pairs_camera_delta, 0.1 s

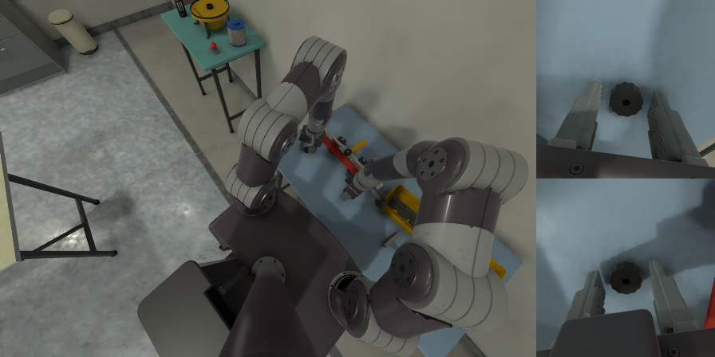R 330 62 742, 0 39 92, 76 -59 25, 46. L 181 -139 825, 0 38 92, -93 -34 14, 46. Base. Camera 733, 0 -38 -93

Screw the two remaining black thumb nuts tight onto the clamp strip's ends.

R: position x=+0 y=+1 z=+4 rotation rx=+0.2 ry=+0.1 rz=+0.0 | L: position x=-1 y=+2 z=+4 rotation rx=+0.1 ry=+0.1 rz=+0.0
